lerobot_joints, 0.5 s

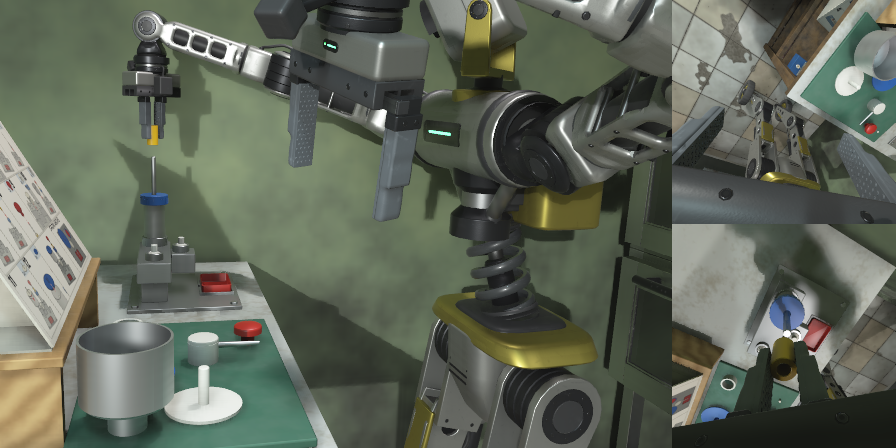R joints 114 48 -102 33 94 -107 36, 504 -527 326, 0 1 -100, -79 -61 -1, 21. L joints 146 72 -124 93 -58 104 -136, 380 375 351, 0 -25 -97, 34 -91 24, 110. Torso joints 475. Base. Camera 544 894 416, -29 -94 -19, -96 29 4
{"right_j1.pos": 114.2, "right_j2.pos": 48.5, "right_j3.pos": -102.4, "right_j4.pos": 33.1, "right_j5.pos": 94.4, "right_j6.pos": -106.6, "right_j7.pos": 36.3, "right_grip.pos": 19, "left_j1.pos": 146.5, "left_j2.pos": 71.7, "left_j3.pos": -124.3, "left_j4.pos": 93.4, "left_j5.pos": -58.4, "left_j6.pos": 103.8, "left_j7.pos": -136.5, "left_grip.pos": 100, "t1.pos": 474.8, "forward.pos": 0.0, "left.pos": 0.0, "turn_left.pos": 0.0}

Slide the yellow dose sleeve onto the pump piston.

{"right_j1.pos": 112.5, "right_j2.pos": 47.0, "right_j3.pos": -102.4, "right_j4.pos": 29.0, "right_j5.pos": 93.6, "right_j6.pos": -105.2, "right_j7.pos": 33.3, "right_grip.pos": 10, "left_j1.pos": 146.5, "left_j2.pos": 71.7, "left_j3.pos": -124.3, "left_j4.pos": 93.4, "left_j5.pos": -58.3, "left_j6.pos": 103.8, "left_j7.pos": -136.5, "left_grip.pos": 100, "t1.pos": 474.8, "forward.pos": 0.0, "left.pos": 0.0, "turn_left.pos": 0.0}
